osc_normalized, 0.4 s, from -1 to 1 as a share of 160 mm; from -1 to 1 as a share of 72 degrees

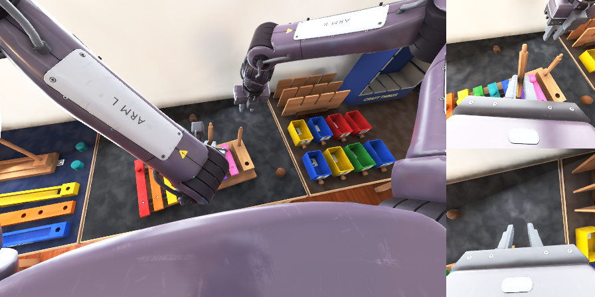R 560 -189 863, 25 -2 -97, -10 -100 0, 30. L 400 -27 901, 72 -23 -65, -31 -95 -1, 13. Base. Camera 121 -14 1368, 49 -9 -87, -19 -98 0

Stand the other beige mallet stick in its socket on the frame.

[0.000, 0.001, 0.000, 0.000, 0.000, 0.000, 0.46, -0.052, -0.176, 0.004, -0.035, -0.066, -0.221, 1.00, 0.000, 0.000, 0.000]
